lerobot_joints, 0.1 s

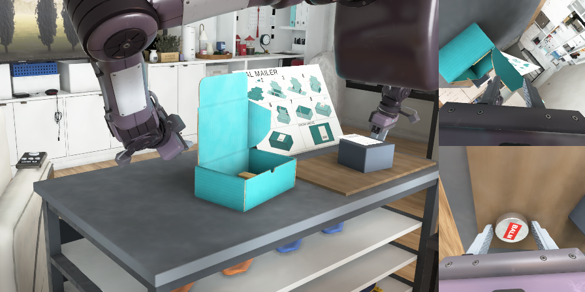R joints 62 57 -105 33 -39 28 70, 496 -625 25, 25 5 -97, -20 98 0, 68. L joints 48 71 -91 103 8 26 9, 494 159 179, 47 -83 -29, 69 15 71, 40. Torso joints 829. Base. Camera -392 796 462, 74 -62 -27, -64 -77 2
{"right_j1.pos": 62.5, "right_j2.pos": 57.4, "right_j3.pos": -105.0, "right_j4.pos": 33.4, "right_j5.pos": -39.4, "right_j6.pos": 27.6, "right_j7.pos": 69.7, "right_grip.pos": 62, "left_j1.pos": 47.6, "left_j2.pos": 71.3, "left_j3.pos": -90.9, "left_j4.pos": 102.5, "left_j5.pos": 7.6, "left_j6.pos": 25.8, "left_j7.pos": 8.8, "left_grip.pos": 36, "t1.pos": 829.2, "forward.pos": 0.0, "left.pos": 0.0, "turn_left.pos": 0.0}

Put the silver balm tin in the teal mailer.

{"right_j1.pos": 62.6, "right_j2.pos": 57.7, "right_j3.pos": -104.9, "right_j4.pos": 33.9, "right_j5.pos": -39.3, "right_j6.pos": 27.2, "right_j7.pos": 69.6, "right_grip.pos": 60, "left_j1.pos": 47.6, "left_j2.pos": 71.3, "left_j3.pos": -90.9, "left_j4.pos": 102.5, "left_j5.pos": 7.6, "left_j6.pos": 25.8, "left_j7.pos": 8.8, "left_grip.pos": 36, "t1.pos": 829.2, "forward.pos": 0.1, "left.pos": 0.0, "turn_left.pos": 0.0}
